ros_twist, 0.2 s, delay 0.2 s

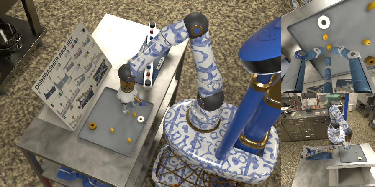R 402 88 54, 0 1 -100, 78 63 0, 25, tips 0 -20 146, 18 11 147, -18 10 147. Base. Camera 82 837 1360, 18 -53 -83, -93 -37 3

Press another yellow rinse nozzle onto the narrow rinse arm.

twist: {linear: {x: -0.002, y: 0.009, z: -0.065}, angular: {x: 0.00, y: 0.00, z: 0.00}}
gripper: {position: 0.025}
thumb: {thumb_x: 0.000, thumb_y: 0.000, thumb_z: 0.000}
index: {index_x: 0.000, index_y: 0.000, index_z: 0.000}
middle: {middle_x: 0.000, middle_y: 0.000, middle_z: 0.000}
cmd_vel: {linear: {x: 0.000, y: 0.000}, angular: {z: 0.00}}
